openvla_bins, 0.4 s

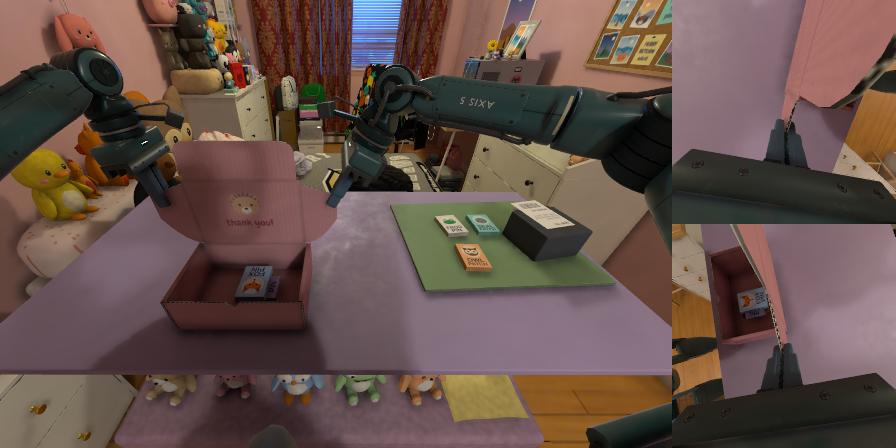R -5 -47 494, -47 71 53, 1 -59 81, 2. L -327 -47 495, 14 80 58, 1 59 -81, 2. Base. Head -12 36. Camera 443, 0 -81 -59

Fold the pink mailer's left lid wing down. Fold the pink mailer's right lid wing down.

126 133 123 129 149 144 0 129 131 124 129 107 113 0 128 128 128 128 128
